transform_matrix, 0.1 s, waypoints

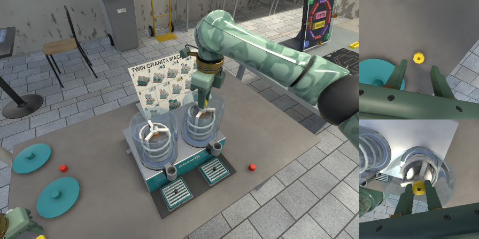R 549 -76 293, 1 0 -100, 87 -50 0, 23. L 216 438 65, 0 0 -100, -71 70 0, 47. Base. Head 0 49. Camera 153 0 656, 66 0 -75, 0 -100 0
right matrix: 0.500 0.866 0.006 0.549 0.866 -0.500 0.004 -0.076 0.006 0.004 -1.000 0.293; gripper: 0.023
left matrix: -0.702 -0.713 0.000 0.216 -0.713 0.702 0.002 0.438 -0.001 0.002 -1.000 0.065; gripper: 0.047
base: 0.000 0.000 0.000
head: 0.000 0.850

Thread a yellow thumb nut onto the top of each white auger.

right matrix: 0.503 0.865 0.010 0.549 0.865 -0.503 0.000 -0.076 0.005 0.009 -1.000 0.280; gripper: 0.000
left matrix: -0.706 -0.708 0.001 0.216 -0.708 0.706 0.003 0.437 -0.002 0.001 -1.000 0.028
base: 0.000 0.000 -0.001
head: -0.001 0.850
